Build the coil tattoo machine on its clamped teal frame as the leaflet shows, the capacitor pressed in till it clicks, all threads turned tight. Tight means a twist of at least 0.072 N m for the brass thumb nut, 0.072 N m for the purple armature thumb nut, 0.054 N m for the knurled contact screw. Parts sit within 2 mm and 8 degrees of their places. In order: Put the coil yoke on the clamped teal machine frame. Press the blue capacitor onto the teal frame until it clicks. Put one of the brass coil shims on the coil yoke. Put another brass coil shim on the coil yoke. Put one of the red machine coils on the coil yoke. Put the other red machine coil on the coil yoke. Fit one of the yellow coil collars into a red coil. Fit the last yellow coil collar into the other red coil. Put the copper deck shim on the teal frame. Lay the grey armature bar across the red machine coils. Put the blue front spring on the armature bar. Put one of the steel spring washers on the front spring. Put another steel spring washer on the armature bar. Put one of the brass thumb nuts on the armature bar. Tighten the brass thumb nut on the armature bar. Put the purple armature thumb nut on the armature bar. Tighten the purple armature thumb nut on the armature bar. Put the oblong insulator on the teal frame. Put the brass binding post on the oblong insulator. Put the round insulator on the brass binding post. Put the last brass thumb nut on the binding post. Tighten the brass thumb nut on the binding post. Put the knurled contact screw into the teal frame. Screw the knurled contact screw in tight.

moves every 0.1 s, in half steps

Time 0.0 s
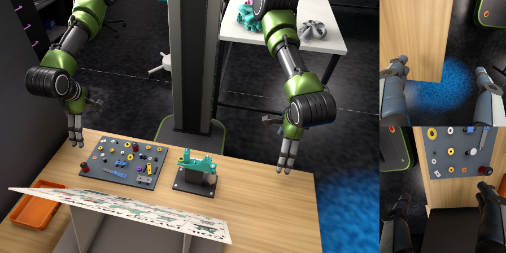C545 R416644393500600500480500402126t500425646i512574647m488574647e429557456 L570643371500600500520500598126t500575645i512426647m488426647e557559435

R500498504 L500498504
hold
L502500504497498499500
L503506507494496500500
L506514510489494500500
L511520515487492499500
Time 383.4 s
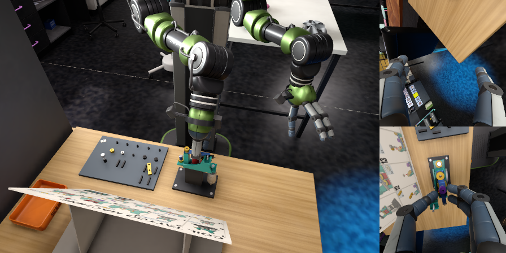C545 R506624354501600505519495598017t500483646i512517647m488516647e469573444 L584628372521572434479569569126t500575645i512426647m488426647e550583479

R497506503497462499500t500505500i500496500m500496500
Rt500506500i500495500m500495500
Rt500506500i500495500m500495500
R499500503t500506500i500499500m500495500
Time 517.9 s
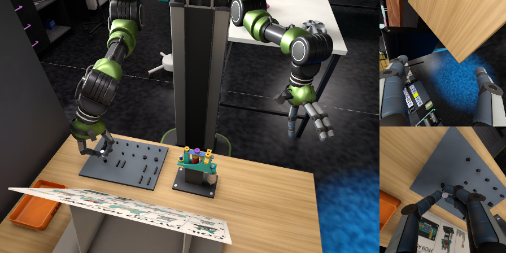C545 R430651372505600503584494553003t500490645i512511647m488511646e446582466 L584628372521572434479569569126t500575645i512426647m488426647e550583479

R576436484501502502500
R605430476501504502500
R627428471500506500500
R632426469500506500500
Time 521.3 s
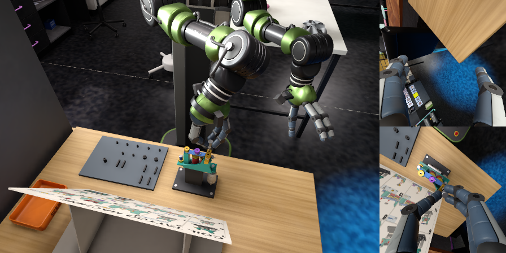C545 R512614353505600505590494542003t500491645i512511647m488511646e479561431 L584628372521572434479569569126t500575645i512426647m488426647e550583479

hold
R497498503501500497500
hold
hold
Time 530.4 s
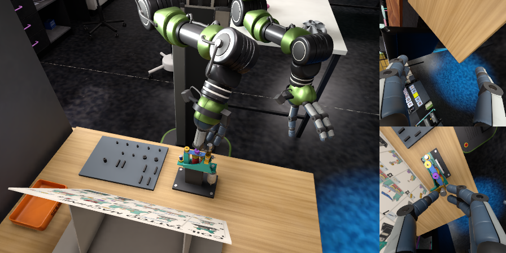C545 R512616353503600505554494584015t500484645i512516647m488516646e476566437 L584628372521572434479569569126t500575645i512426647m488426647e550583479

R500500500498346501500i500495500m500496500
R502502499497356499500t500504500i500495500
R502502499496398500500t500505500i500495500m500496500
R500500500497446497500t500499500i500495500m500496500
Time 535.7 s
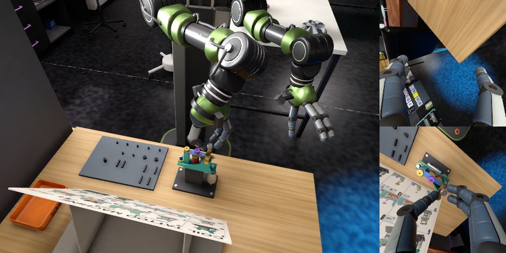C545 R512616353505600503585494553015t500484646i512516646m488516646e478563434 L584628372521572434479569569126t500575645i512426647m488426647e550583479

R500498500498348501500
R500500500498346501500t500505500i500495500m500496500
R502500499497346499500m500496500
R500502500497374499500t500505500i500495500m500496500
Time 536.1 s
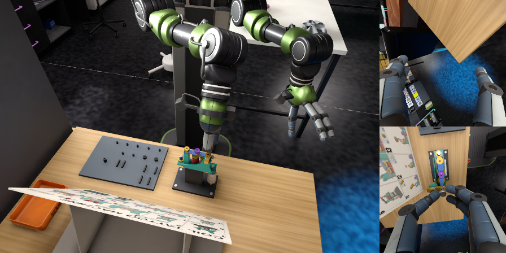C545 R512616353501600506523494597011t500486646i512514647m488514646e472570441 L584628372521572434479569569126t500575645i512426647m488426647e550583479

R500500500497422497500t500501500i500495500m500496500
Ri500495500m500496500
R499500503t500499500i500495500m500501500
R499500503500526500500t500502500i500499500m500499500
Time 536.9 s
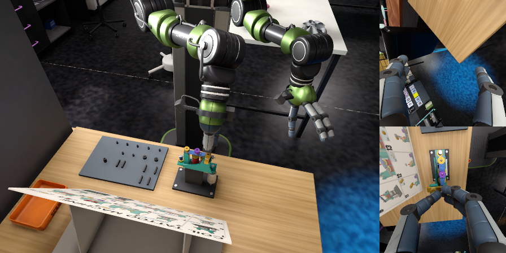C545 R512616352502600506531494595001t500489645i512506646m488509646e473569440 L584628372521572434479569569126t500575645i512426647m488426647e550583479

R495498504498654501500t500507497i500497498m500495498
R496498506498654501500t500508496
R496498506499654503500t500508497
R496496506501628502500t500504498i500498499m500498499
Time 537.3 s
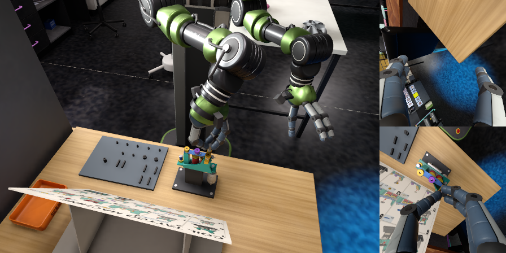C545 R512616353506600501593494536000t500490645i512506645m488509646e479562432 L584628372521572434479569569126t500575645i512426647m488426647e550583479

R497496503501580502500t500499500i500500501m500500501
R497496503t500498500i500501500m500502500
R497494503t500497500i500503500m500503500
R498494501500476500500t500496500i500504500m500504499
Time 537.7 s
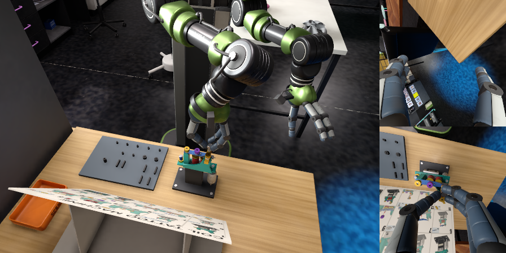C545 R511616353505600499600495502004t500488645i512507645m488511646e481558428 L584628372521572434479569569126t500575645i512426647m488426647e550583479

R500494500500428500500i500504500
R500498500500384500500i500504500m500501500
R500498500501358502500
R498498501499350503500i500504500m500500501
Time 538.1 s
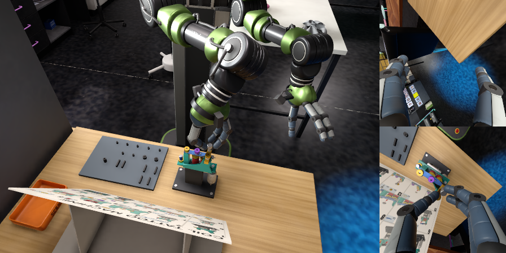C545 R512616353505600503585494553011t500485645i512511645m488513646e478563434 L584628372521572434479569569126t500575645i512426647m488426647e550583479

R498498501498348501500i500503501m500501501
R498500501498348501500t500504500i500498501m500496500
R500500500497346499500i500498501
R502500499497374499500t500504501i500496501m500495500
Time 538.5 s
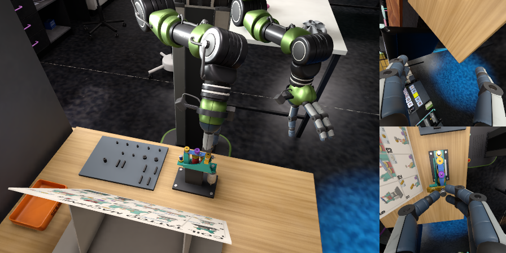C545 R512616353500600506512494599007t500487645i512512646m488511646e472570441 L584628372521572434479569569126t500575645i512426647m488426647e550583479

R502500499497422499500t500499500i500496500m500496500
Ri500495500m500501500
R499502503499490498500t500498500i500494500m500501500
Rt500503499i500499499m500498499
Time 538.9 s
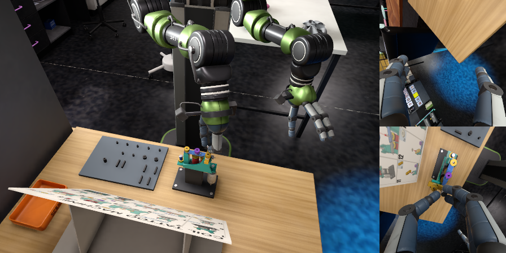C545 R512616352498600505478495597006t500486645i512507647m488510647e469571442 L584628372521572434479569569126t500575645i512426647m488426647e550583479

Rt500507498i500498498m500495498
Rt500509497i500496497m500492498
Rt500505498i500497498m500495498
Ri500498499
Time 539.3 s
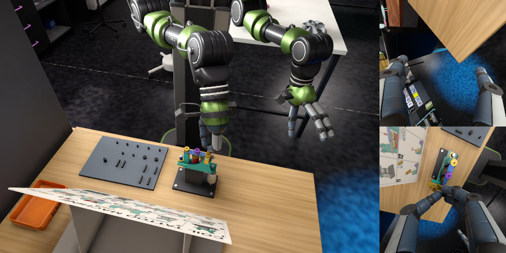C545 R512616352499600505478495597001t500490644i512506645m488509646e469572443 L584628372521572434479569569126t500575645i512426647m488426647e550583479

Rm500495498
R497498503500510500500
R497498503500550500500
R495498504500596500500
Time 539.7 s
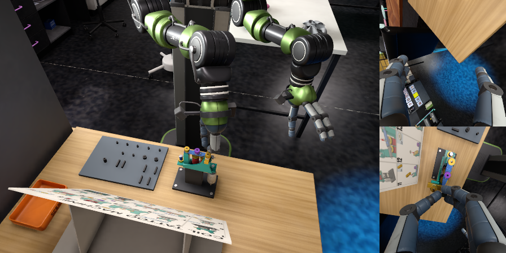C545 R512616352500600506493494600001t500489644i512505645m488509646e470571442 L584628372521572434479569569126t500575645i512426647m488426647e550583479

R495498504500630500500
R495498504498646501500
R495498504498652501500t500506498m500494498
R495498504498654501500t500507497
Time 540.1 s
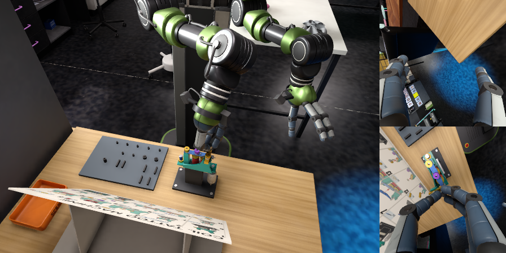C545 R512616353505600504568494573000t500489644i512505645m488509646e475567438 L584628372521572434479569569126t500575645i512426647m488426647e550583479

R496498506499654503500i500499500m500493497
R496498506501646502500t500505498m500495498
R498498505501604502500t500501500m500499500
R497496503501556502500t500499500i500501500m500502500
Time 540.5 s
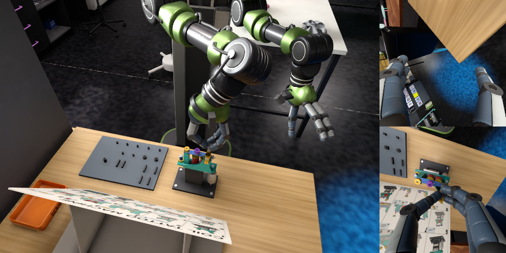C545 R512616353506600499600494507000t500489645i512505645m488509646e481559429 L584628372521572434479569569126t500575645i512426647m488426647e550583479

Rt500497500i500502500m500503500
R496494502502496499500t500496500i500504500m500504500
R498494501502452499500i500504500
R500496500500404500500t500499500i500504500
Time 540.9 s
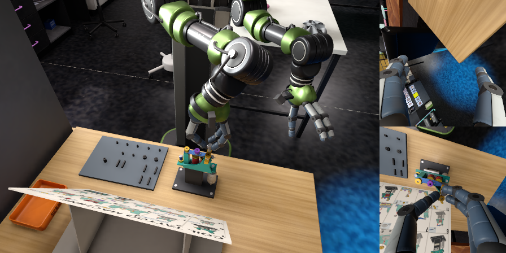C545 R511616353506600501599494516008t500486645i512508645m488512646e481558429 L584628372521572434479569569126t500575645i512426647m488426647e550583479

R500498500500368500500
R500498500498352501500
R500498500498348501500t500499500i500503501m500502500
R500498500498348501500t500502501i500500502m500496500
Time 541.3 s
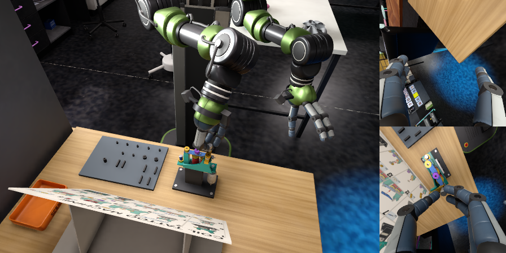C545 R512616353503600505554494584010t500486645i512511645m488513646e476566437 L584628372521572434479569569126t500575645i512426647m488426647e550583479

R500500500498348501500i500499502
R500502500497356499500t500503501i500497501
R500502500497396499500t500504500i500495500m500495500
Rt500500499i500495500m500500501
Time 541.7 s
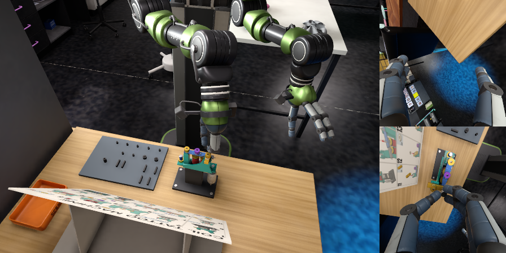C545 R512616352498600505482494598003t500489646i512508647m488509647e470571442 L584628372521572434479569569126t500575645i512426647m488426647e550583479

Rt500502499i500499499m500499499
R497502503499506498500t500504498i500498498m500497498
R497502503499548498500t500508497i500496497m500495497
R495500504499596498500t500506498i500497499m500496499
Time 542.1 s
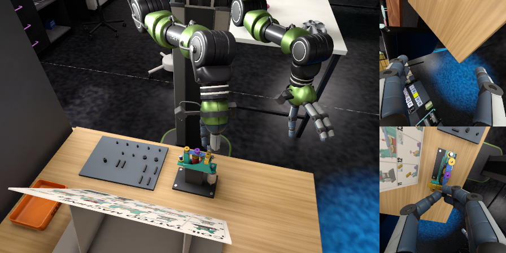C545 R512616352499600505492495600000t500490645i512505645m488508646e470571442 L584628372521572434479569569126t500575645i512426647m488426647e550583479

R495500504500632500500m500496499
R495500504500648500500t500506498
R495500504498652501500t500507497i500498499m500495498
R496500506498654501500i500497499
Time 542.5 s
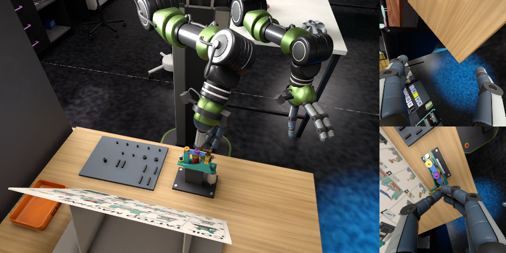C545 R512616352505600504568494573000t500490644i512505645m488508646e475567438 L584628372521572434479569569126t500575645i512426647m488426647e550583479

R496500506499654503500t500507497m500494498
R496498506501646502500t500505498i500498499m500496498
R496498506501604502500t500502500i500499500m500499500
R497498503501556502500t500499500i500501500m500502500
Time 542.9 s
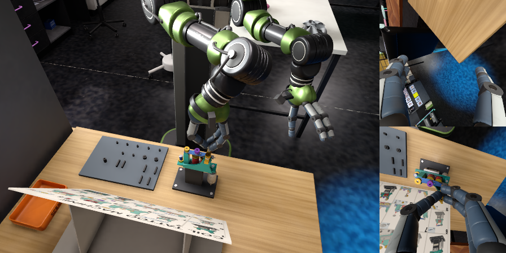C545 R511616353506600499600495507000t500490645i512505645m488508646e481559429 L584628372521572434479569569126t500575645i512426647m488426647e550583479

R497496503t500497500i500503500m500503500
R499494503502496499500t500496500i500504500m500504500
R500496500502452499500t500496500i500505500m500504500
R500498500500404500500t500498500m500504501
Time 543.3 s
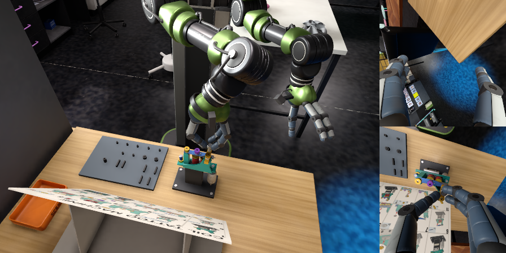C545 R512616353506600501599494516007t500486645i512508645m488512646e481558429 L584628372521572434479569569126t500575645i512426647m488426647e550583479

R500498500500368500500i500504501m500502500
R500498500498354501500
R500496500498348501500i500504501m500501500
R498498501498348501500t500502501i500499501m500497501
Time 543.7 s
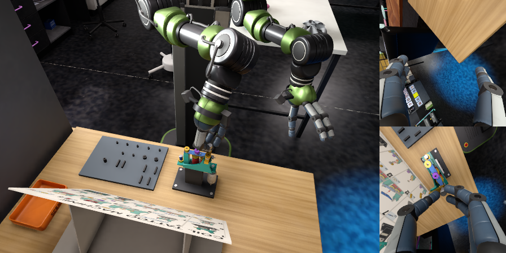C545 R512616353503600505554494584010t500486644i512512646m488513646e476566437 L584628372521572434479569569126t500575645i512426647m488426647e550583479

R500500500498346501500t500503501i500497501
R500502500497356499500i500497501m500496501
R502502499495398498500t500499500i500496500m500494500
R500500500497446497500i500495500m500494500
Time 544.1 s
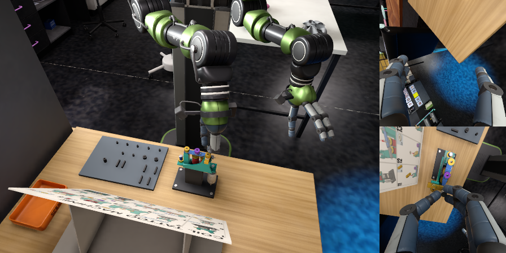C545 R512616352499600505483495598005t500487645i512508647m488510648e470571442 L584628372521572434479569569126t500575645i512426647m488426647e550583479

R499500503t500502499i500499499m500498499
R497500503499504498500t500506498i500497498m500496497
R496500502500548500500t500509497i500496497m500494496
R494500502500596500500t500506498i500497499m500495498
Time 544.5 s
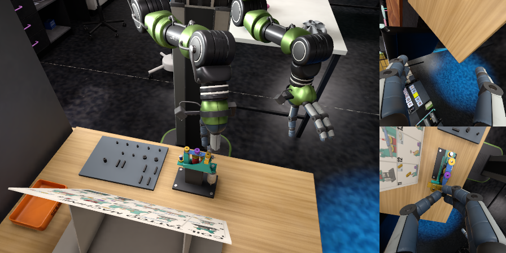C545 R512616352500600505492495600000t500489645i512506645m488508646e470572443 L584628372521572434479569569126t500575645i512426647m488426647e550583479

R495500504500632500500
R493500505500648500500t500505498
R495500504500652500500t500506498i500498499m500495498
R495500504498654501500t500507498i500497499
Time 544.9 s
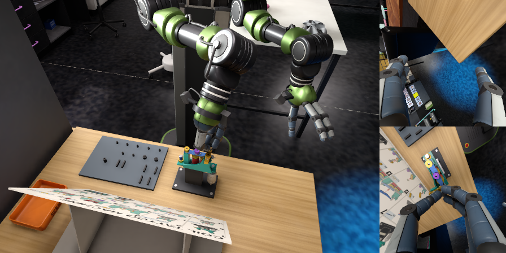C545 R512616352504600505560494580000t500490645i512506645m488508646e475567438 L584628372521572434479569569126t500575645i512426647m488426647e550583479

R496500506499654503500t500507497m500494497
R496498506499646503500t500507497
R496498506501602502500t500504498i500500499m500497498
R497498503501554502500t500498500i500505501m500503500
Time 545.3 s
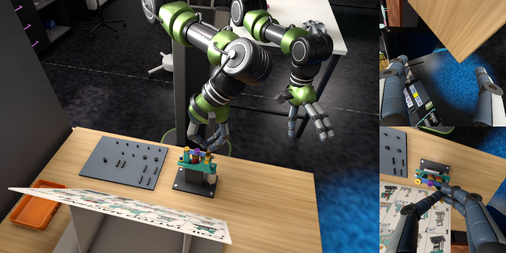C545 R511616353505600499600495506000t500491644i512506645m488507645e481558429 L584628372521572434479569569126t500575645i512426647m488426647e550583479

R499496503t500493501i500509501m500507501
R499494503500496500500i500510501m500508501
R501494502500452500500t500495501i500510502m500508501
R500498500500404500500i500505501m500504501
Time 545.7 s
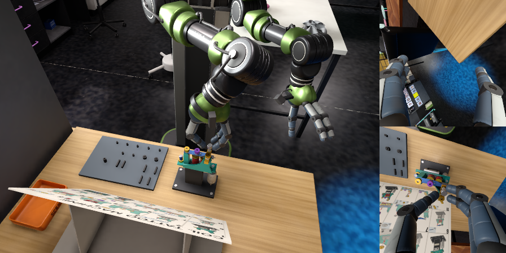C545 R511616353505600500599495509013t500485645i512515646m488515646e481558429 L584628372521572434479569569126t500575645i512426647m488426647e550583479

R500498500500368500500i500501500m500501500
R498498501500352500500i500499500m500499500
R498496501498348501500
R498498501498348501500t500504500i500496500m500496500
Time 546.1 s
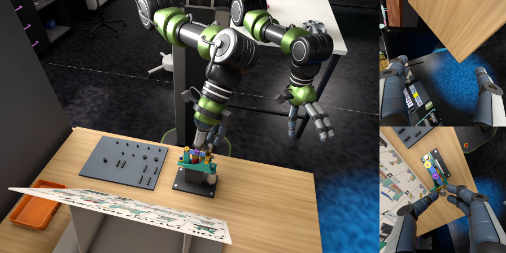C545 R512616353503600505554494584015t500484645i512515647m488515647e476566437 L584628372521572434479569569126t500575645i512426647m488426647e550583479

R500500500498348501500t500505500i500495500m500495500
R501502497497356499500i500495500m500495500
R501502497497398497500t500499500i500495500m500495500
R500500500497446497500t500499500i500495500m500495500
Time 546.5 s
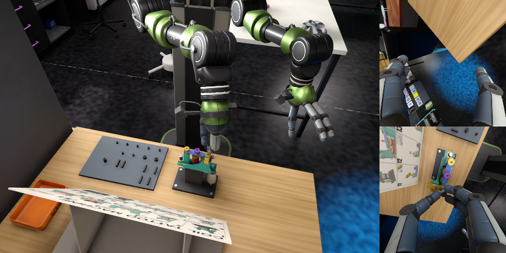C545 R512616352499600506487494599006t500487646i512511647m488511647e470571442 L584628372521572434479569569126t500575645i512426647m488426647e550583479

R499500503i500495500m500499500
Ri500495500
Rt500504499i500498499m500497499
R498500501500500500500t500507498i500497498m500494498
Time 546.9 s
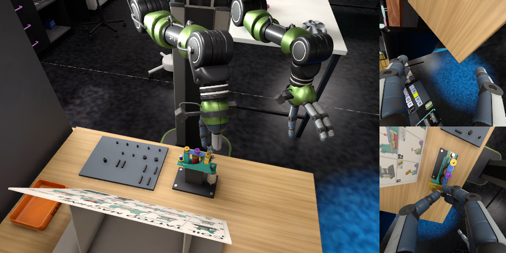C545 R512616352499600505479495598004t500487645i512506647m488510647e469572443 L584628372521572434479569569126t500575645i512426647m488426647e550583479

Rt500507497i500497497m500493497
Rt500505498i500498498m500495498
Ri500498499m500493497
hold
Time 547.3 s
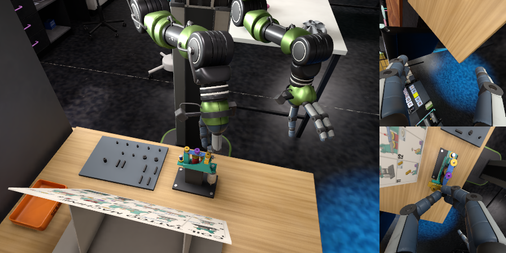C545 R512616352499600505478495598000t500489645i512505645m488509647e469572443 L584628372521572434479569569126t500575645i512426647m488426647e550583479

R497498503500526500500i500499500
R495498504500572500500
R495498504500616500500
R495500504500642500500
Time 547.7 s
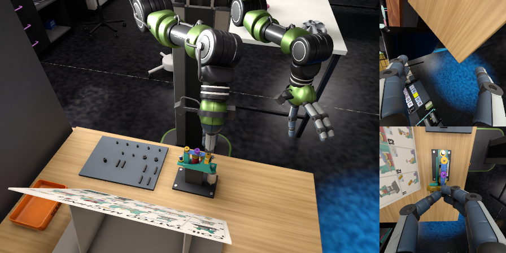C545 R512616352501600506521494598001t500489645i512505645m488508646e471570442 L584628372521572434479569569126t500575645i512426647m488426647e550583479

R495500504498650501500t500506498
R495498504498652501500t500507497i500499500m500493497
R495498504498654501500t500508497i500498500m500492497
R496498506498654501500
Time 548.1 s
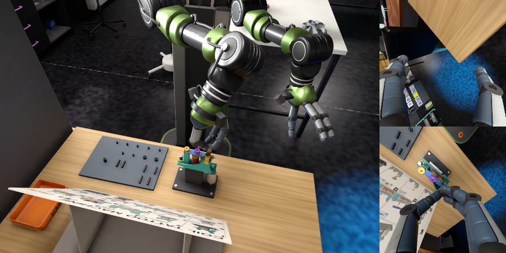C545 R512616353506600502589494546000t500489645i512504645m488508646e478564435 L584628372521572434479569569126t500575645i512426647m488426647e550583479

R495498504499626503500t500504499i500499500m500496499
R497498503501578502500t500499500i500500499m500499500
R497496503t500498500i500502500m500501500
R496494502t500496500i500503500m500503500
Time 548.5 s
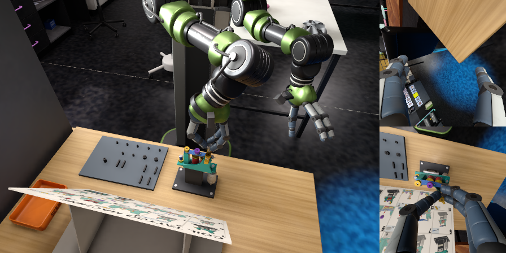C545 R512616353505600500600495503002t500488645i512505645m488510647e481557428 L584628372521572434479569569126t500575645i512426647m488426647e550583479

R498494501500474500500t500496500i500505500m500504499
R500496500500426500500t500497500
R500498500500384500500t500499500i500504500
R500498500500360500500m500501500
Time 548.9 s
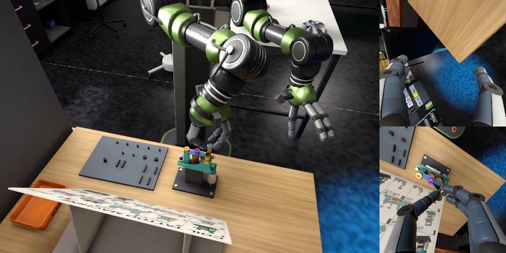C545 R512616353505600502594494534009t500485645i512509645m488513646e480561431 L584628372521572434479569569126t500575645i512426647m488426647e550583479

R500498500498350501500i500504501m500502500
R500498500498348501500t500499500i500504501
R500500500498346501500t500503501i500498502m500496501
R500500500497346499500i500497501m500496501
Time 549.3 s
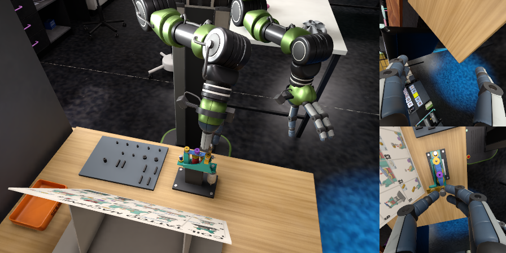C545 R512616353500600507523493597010t500486645i512512647m488513647e474569440 L584628372521572434479569569126t500575645i512426647m488426647e550583479

R499500498495374498500t500504500m500496500
R500500500497422497500t500500499i500494500m500494500
Rt500499500m500494500
R499500503499492498500t500502499i500499499m500498499
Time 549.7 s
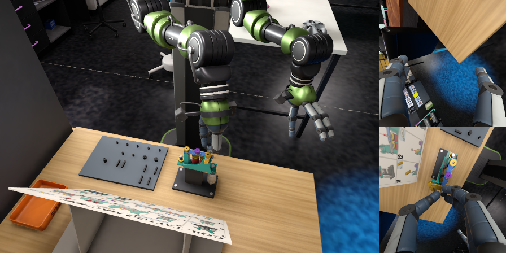C545 R512616352498600505479495598004t500487645i512507647m488510648e469572443 L584628372521572434479569569126t500575645i512426647m488426647e550583479

R499500503499526498500t500506498i500498498m500496497
R496500502500574500500t500509497i500497497m500495497
R494500502500616500500t500506499i500498499m500496498
R495500504500640500500t500505498
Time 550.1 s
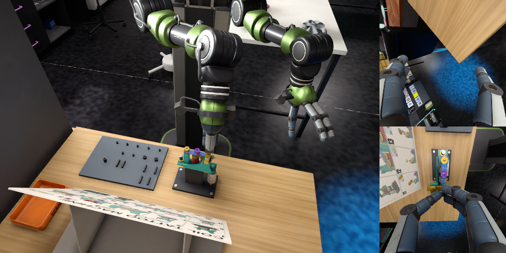C545 R512616352502600506521494598000t500490645i512506645m488508646e471570441 L584628372521572434479569569126t500575645i512426647m488426647e550583479

R493500505498650501500t500505498i500498499m500496498
R496500506498654501500t500506497
R496498506498654501500t500507497i500497499m500495498
R496498506501654502500
